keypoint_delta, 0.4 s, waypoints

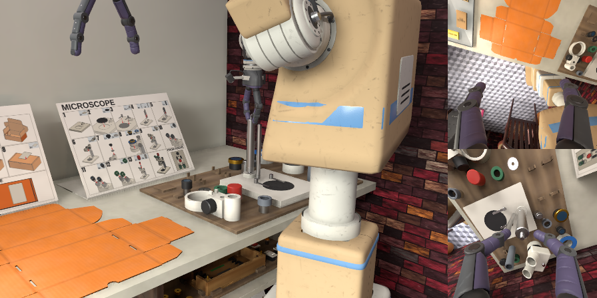R 89 231 1352, 0 100 1, -31 -1 95, 39, tips 0 -28 146, 0 28 147. L -207 13 805, 0 100 0, 48 0 88, 126, tips 0 75 146, 0 -74 147. Base. Camera 452, 0 24 97, 100 -1 0

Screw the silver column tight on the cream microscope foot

R498502499498500509504500491t500505500i500495500 L500500500 B500500500
